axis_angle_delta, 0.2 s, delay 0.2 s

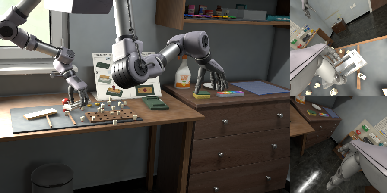R 384 -348 1072, 0 0 -100, 100 0 0, 96, tips 15 -12 123, 26 105 124, 5 106 125, -16 106 122, -40 102 103. L 137 264 875, 5 -4 -100, -32 95 -5, 52, tips 15 -11 125, 23 -78 125, 5 -79 125, -12 -41 56, -27 -39 52. Base. Camera -621 -1170 1413, 61 73 -29, 78 -63 6

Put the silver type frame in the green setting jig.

right position: 0.0 0.0 0.0
left position: 11.3 2.1 1.4; rotation: -0.10 0.06 0.99 13.2; gripper: 3.8; thumb: 0.3 -2.6 -0.4; index: -0.2 1.9 -0.4; middle: 0.0 0.8 -0.2; ring: 0.0 -0.1 -0.1; little: 0.0 0.0 0.0
